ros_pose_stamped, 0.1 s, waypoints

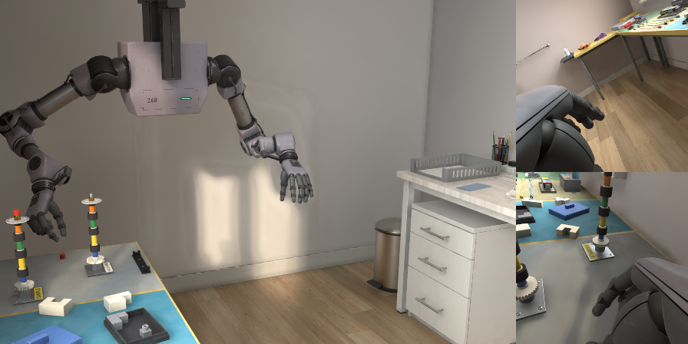R 383 -435 835, 26 39 -89, 74 -67 -8, 16, tips 14 25 124, 22 68 126, 5 44 74, -11 40 66, -27 37 59. L 402 307 861, 21 -17 -96, -97 4 -22, 96, tips 15 12 123, 26 -105 124, 5 -106 125, -16 -106 122, -40 -102 103. Base. Camera 2037 -574 1379, -88 41 -22, 42 91 0
right_pose: {position: {x: 0.3832, y: -0.4345, z: 0.8353}, orientation: {x: -0.891, y: -0.385, z: -0.201, w: 0.130}}
right_gripper: {position: 0.0159}
right_thumb: {thumb_x: 0.0145, thumb_y: 0.0251, thumb_z: 0.1242}
right_index: {index_x: 0.0224, index_y: 0.0682, index_z: 0.1258}
right_middle: {middle_x: 0.0050, middle_y: 0.0437, middle_z: 0.0738}
right_ring: {ring_x: -0.0113, ring_y: 0.0398, ring_z: 0.0659}
right_little: {little_x: -0.0270, little_y: 0.0373, little_z: 0.0591}
left_pose: {position: {x: 0.4022, y: 0.3072, z: 0.8612}, orientation: {x: -0.679, y: 0.722, z: -0.137, w: 0.017}}
left_gripper: {position: 0.0960}
left_thumb: {thumb_x: 0.0150, thumb_y: 0.0120, thumb_z: 0.1231}
left_index: {index_x: 0.0259, index_y: -0.1054, index_z: 0.1244}
left_middle: {middle_x: 0.0050, middle_y: -0.1062, middle_z: 0.1253}
left_ring: {ring_x: -0.0161, ring_y: -0.1063, ring_z: 0.1217}
left_little: {little_x: -0.0397, little_y: -0.1020, little_z: 0.1032}
base: {forward: 0.0000, left: 0.0000, turn_left: 0.000}

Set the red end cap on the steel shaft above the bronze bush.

right_pose: {position: {x: 0.3681, y: -0.4441, z: 0.8181}, orientation: {x: -0.889, y: -0.366, z: -0.234, w: 0.147}}
right_gripper: {position: 0.0157}
right_thumb: {thumb_x: 0.0145, thumb_y: 0.0248, thumb_z: 0.1242}
right_index: {index_x: 0.0221, index_y: 0.0682, index_z: 0.1257}
right_middle: {middle_x: 0.0050, middle_y: 0.0437, middle_z: 0.0734}
right_ring: {ring_x: -0.0115, ring_y: 0.0397, ring_z: 0.0653}
right_little: {little_x: -0.0273, little_y: 0.0374, little_z: 0.0585}
left_pose: {position: {x: 0.4025, y: 0.3071, z: 0.8611}, orientation: {x: -0.679, y: 0.722, z: -0.131, w: 0.016}}
base: {forward: 0.0000, left: -0.0001, turn_left: 0.000}
